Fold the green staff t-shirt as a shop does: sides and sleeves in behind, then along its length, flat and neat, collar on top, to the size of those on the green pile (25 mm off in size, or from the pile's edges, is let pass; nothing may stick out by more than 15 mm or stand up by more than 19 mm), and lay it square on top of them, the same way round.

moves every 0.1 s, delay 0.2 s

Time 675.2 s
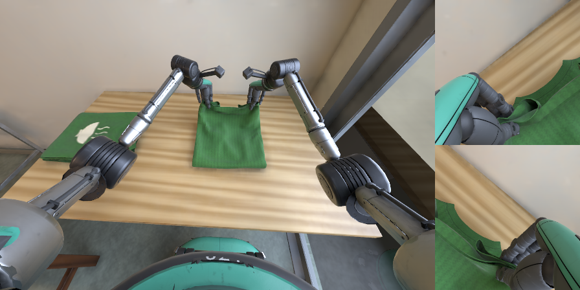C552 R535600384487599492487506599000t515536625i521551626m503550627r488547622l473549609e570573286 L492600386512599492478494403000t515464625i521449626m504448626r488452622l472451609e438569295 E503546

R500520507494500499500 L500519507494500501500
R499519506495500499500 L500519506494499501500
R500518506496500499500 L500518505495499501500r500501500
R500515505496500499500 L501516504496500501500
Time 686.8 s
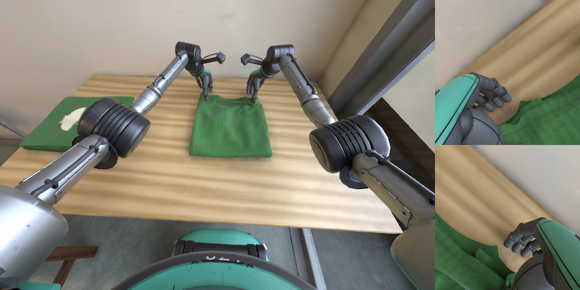C555 R538604393490599486492513599062t515508624i521585625m504585625r487586622l473588609e562559293 L490604396508599486484487402062t515492624i521415626m504414625r487414621l473412610e450555300 E503546

R500506500499500499500 L500505500499500500500
hold
hold
hold
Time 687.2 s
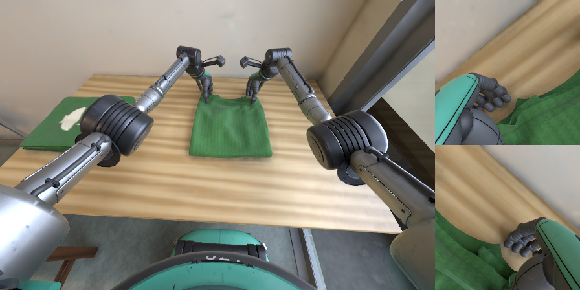C555 R537606394491599485492514599062t515508624i521585625m504585625r487586622l473588609e560558294 L490607396508598485483486402062t515492624i521415626m504414625r487414621l473412610e452554300 E503546

hold
hold
hold
Lm499500501
Rt499500501m500501501
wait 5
Rt500500499m499502500
hold
hold
Rm500502501
Lm500499500
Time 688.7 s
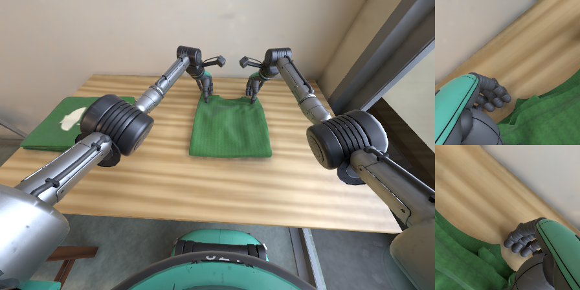C555 R537606394491599486492514599062t515508624i521585625m504585625r487586622l473588609e560558294 L490606396508598485483486402062t515492624i521415626m504415625r487414621l473412610e452554300 E503546

hold
R500502499500500501500 L499502500500500500500
R500503499502500501500 L499503500502500500500
R500504499503500500500 L499503500503500500500
R501504499503500500500t500499500 L499504499503499499500m500499501
R501504499502500500500m500503500 L499504500502500499500
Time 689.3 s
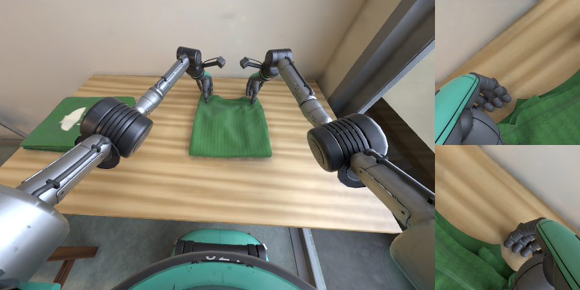C555 R537606394491599488492511599062t515508624i521585625m504585625r487586622l473588609e561561293 L490607396508599487483489402062t515492624i521415626m504415625r487414621l473412610e450556300 E503546

L500503500501500500500
L500503500
hold
R500503500 Lm501498500
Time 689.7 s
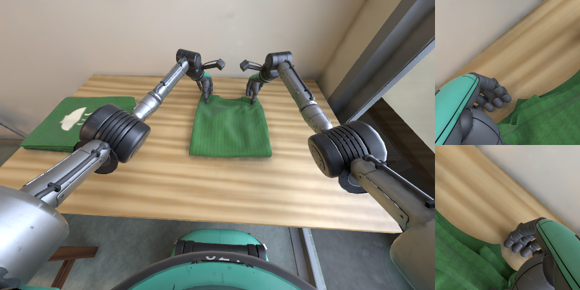C555 R538607394491599491492509599062t515508624i521585625m504585625r487586622l473588609e563563292 L490607396509599490483492402062t515492624i521415626m504415625r487414621l473412610e449559299 E503546

Rt500506500i500495500m500496500r500495500l500495500 L499503499t500495500i500505500m500505500r500505500l500502500
R500503498t500511500i500489500m500490500r500490500l500489500 L499503498499500500500t500489500i500510500m500511500r500511500l500508500
R501503497498500500500t500513500i500488500m500488500r500488500l500488500 L499503497498500500500t500488500i500511500m500512500r500512500l500509499
R501503496t500512500i500488500m500488500r500488500l500489500 L499503497t500488500i500512500m500512500r500512500l500509499
R501502497t500510500m500489500r500489500l500490500 L499503497t500489500i500511500m500510500r500510500l500510500
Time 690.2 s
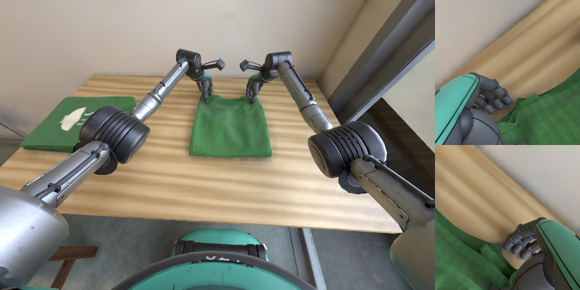C555 R537607393491599490492509599046t515515624i521576625m504577625r487577622l473578609e563563291 L490607395509599489483491402048t515486625i521423626m504424625r487424621l473420610e448559299 E503546

R501502497499500500500t500510500i500495500m500495500r500494500l500495500 L500502497499500500500t500490500i500506500m500505500r500505500l500505500
R501502498498500500500t500505500i500496500m500495500r500497500l500496500 L500502498498500500500t500495499i500504499r500505500l500506500
R500503498t500505500 L500503498t502477494i500513496m500507498r500507500l500509500
R500503498498500500500t500506499i500497500m500499500r500497500l500496500 L499503498498500500500t504464487i499521493m500512496r500507500l500510500
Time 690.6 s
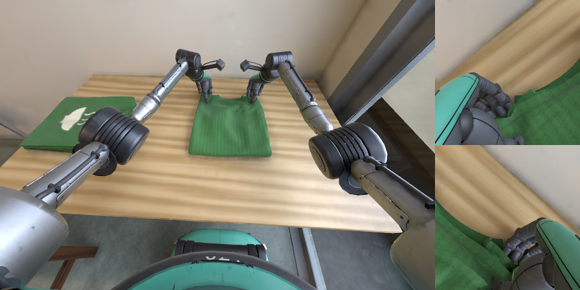C555 R538607392491599488492512599030t515522625i521568625m504568625r487567622l473570609e563563291 L489607394509599487483489402032t515479625i521433626m504432625r487433622l473428609e448560299 E503546

R501503497t502522494i500490497m500495498r500494500l500494500 L499502497t504464486i499519493
R501502497498500500500t503533488i499483494m500491497r500494500 L499501498498500501500t502479491i499512496m500507498r500505500l500505500
R501502497498500500500t502524492i499488496m500493498l500496500 L499502497498500501500t500489496i500509498m500504499r500505500l500504500
R500501497497500500500t500508498i500496499m500497500r500497500l500497500 L500501497497500501500t500495499i500506499m500503500r500505500l500504500
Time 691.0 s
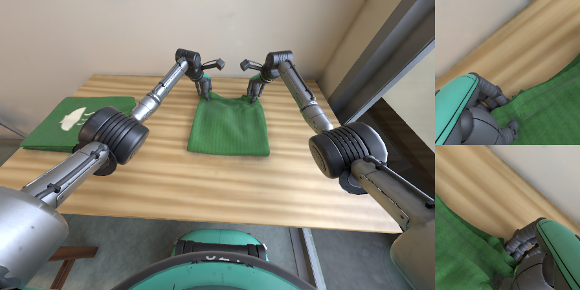C555 R538607390491598485492514599006t516539621i521558623m504562624r487562622l473564609e563563291 L489607393508598485483486402004t517461620i520443623m504441623r487440622l473438609e448560299 E503546

R500501497497500500500t500500501i500497500m500500501r500497500l500497500 L500502496497500500500t499499501i501505500m500502501r500504500l500504500
R500501497497500500500t500497502i500498500r500497500l500497500 L500501497497500500500t499501501i500504500r500504500l500504500
Rt499495502i500498500r500497500l500497500 Lt499502501i500503500r500504500
Rt499495502i500499500m500500501r500497499 Lt499502501m500502500l500503500
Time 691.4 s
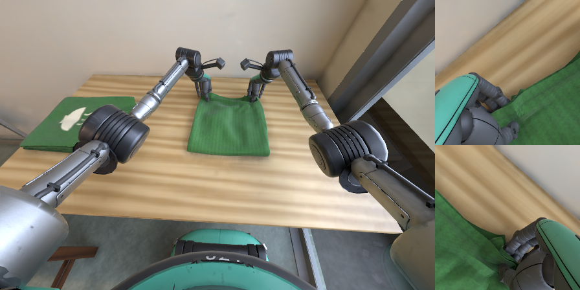C555 R538607389491598481492518598003t516541621i521559624m504560624r487559622l473560609e563562292 L489607392508598481483483403006t517463622i521444625m504442624r487445622l472443609e448559299 E503546

Rt499495502 Lt499502501i500502500r500503499
Rt499495502i500500501 Lt499502501i500501500
Rt499495502r500499500l500499500 Lt499502501m500501500
Rm500500501r500498500 Ll500501500
Rl500498500 Lt499502501
Rr500498500 Lm500501500r501501500
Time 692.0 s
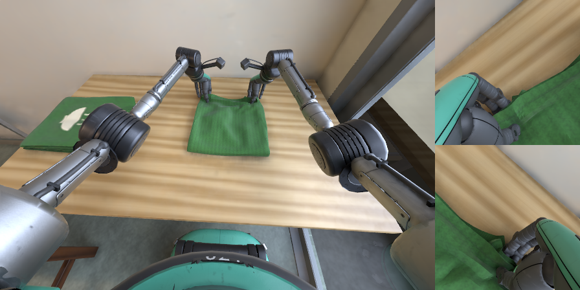C555 R538607389491598481492518598007t516537623i521558625m504559625r487555622l473557609e563562292 L489607391508598480483482403008t516466624i521444625m504443625r487448621l472447609e449558299 E503546

Rt500504499i500496499m500498500r500498500l500498500 Lt499495499i500505499m500503500
R500502499499500500500t502518493i500489496m500495498 L499502499499500500500t501481493i499512496m501507498r500502500l500501500
R500502499498500499500t504531484i499482492m501491496 L499502498497500501500t503467484i499519491m501511495
R500502499497500499500t505535480i499480491m501490496 L499502498496500501500t504462479i499522489m501512494r500502500l500502500
R500502499496500500500r500499500 L499502498497500501500
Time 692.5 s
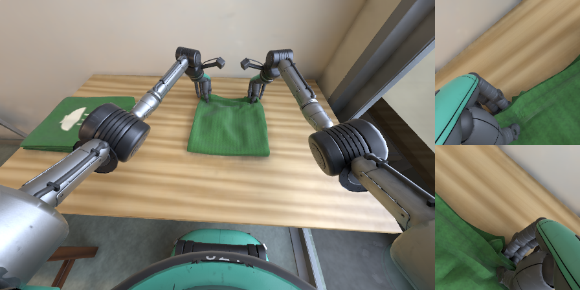C555 R538607389491597480492520598001t516539623i520556624m504557624r487554622l473555609e562561292 L489607391507597479483480403003t516464623i520447625m504446625r487449622l472448609e449557299 E503546

R500502498497500500500i500479491m500490496l499499500 L499503498497500500500r500502500
R500502498498500500500t505535480i500478490m500489495r500498500l499498500 Lt505463480i500523489m500512495r500502500l500501500
Rr500497500 L500502499i499524489r500503500l500502500
R501502499499500500500t505536479i498478489m501488495l500498500 L500502499499500501500
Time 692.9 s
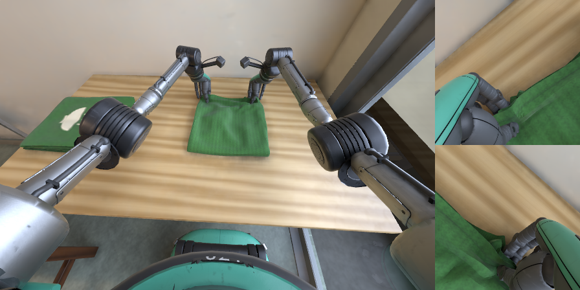C555 R538607388491597476492523597001t516540622i521556625m504556624r487553622l472554609e561559293 L489607390507597475483477404001t516463623i520446625m504446625r487451622l472449609e451555300 E503546

Lt505462479i498525488m502513494
R501502500i499477489 Li497525488m502513494
Lt505460478
Li497525488m502513493
